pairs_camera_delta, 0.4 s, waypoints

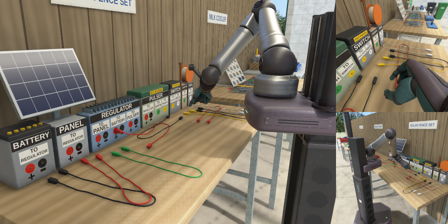R 126 -45 1305, -50 70 51, 52 -23 82, 15, tips 15 26 124, 15 68 125, 7 43 74, -10 41 66, -21 39 59. Base. Camera 425, 0 -96 -27

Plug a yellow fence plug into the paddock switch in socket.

position x=-26 y=+17 z=+21 rotation rx=-0.2 ry=+24.6 rz=+6.8 grip=-1 thumb thumb_x=+0 thumb_y=+0 thumb_z=+0 index index_x=+0 index_y=+0 index_z=+0 middle middle_x=+0 middle_y=+0 middle_z=+0 ring ring_x=+0 ring_y=+0 ring_z=+0 little little_x=+0 little_y=+0 little_z=+0 | base forward=+0 left=+0 turn_left=+0.0
